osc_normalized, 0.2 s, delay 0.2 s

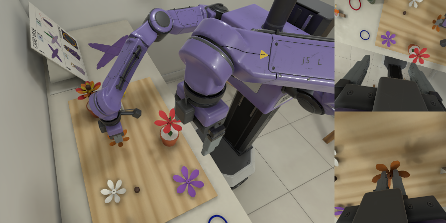R 633 -67 826, 0 0 -100, -15 -99 0, 15. L 499 184 1114, 0 0 -100, 0 -100 0, 94. Camera 677 352 1498, -32 -51 -80, -86 51 2

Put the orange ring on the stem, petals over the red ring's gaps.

[-0.166, 0.074, 0.223, -0.005, 0.001, -0.049, 0.74, 0.000, 0.000, 0.000, 0.000, 0.000, 0.000, -1.00]
